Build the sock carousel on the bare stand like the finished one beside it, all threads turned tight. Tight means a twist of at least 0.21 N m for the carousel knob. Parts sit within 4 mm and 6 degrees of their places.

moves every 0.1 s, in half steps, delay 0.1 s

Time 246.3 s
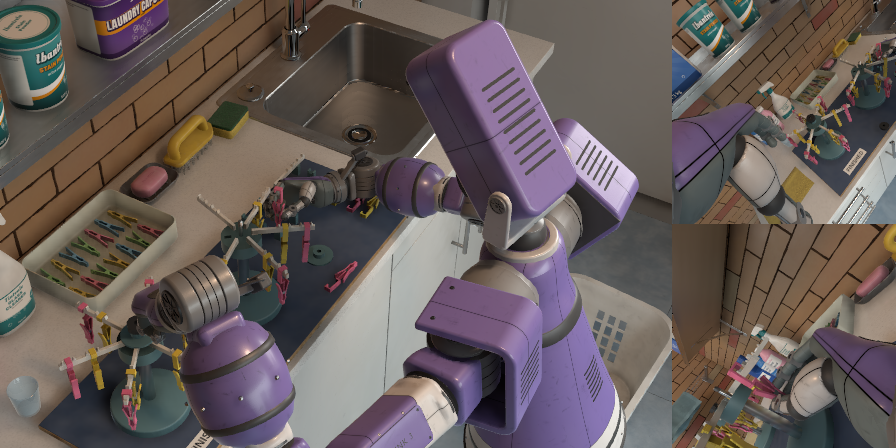C542 R474834620466491406406501534007t515536625i524558626m506558626r490543556e573822617 L450756471500600500562500422090t515506624i523401625m506401625r490460566e495764418

hold
R500500500
hold
R496500501
R487500504500502500500
R481500506
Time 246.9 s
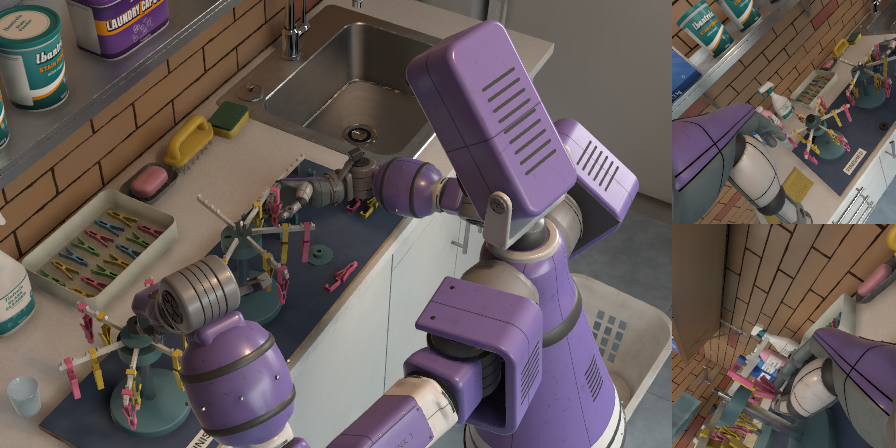C542 R473834620465492407406501535007t515536625i524558626m506558626r490543556e572822617 L450756471500600500562500422090t515506624i523401625m506401625r490460566e495764418

R480502508
R481504506501502501500
R489512502
R497512500
hold
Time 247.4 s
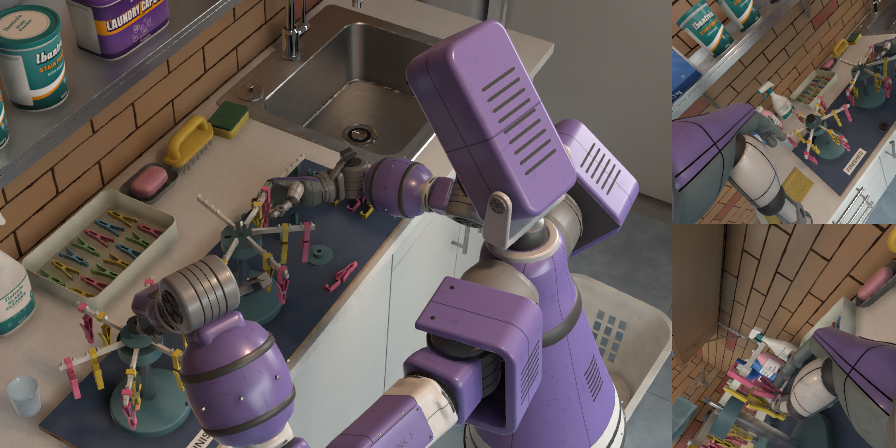C542 R469835621464492407407500536007t515536625i524558626m506558626r490543556e567821616 L450756471500600500562500422090t515506624i523401625m506401625r490460566e495764418

hold
hold
R500502500t501508498i499496499m500496499
R500504500t499500500i500499500m500499500
R500504500t500499500i500501500m500501500
Rt500499500i500502500m500502500
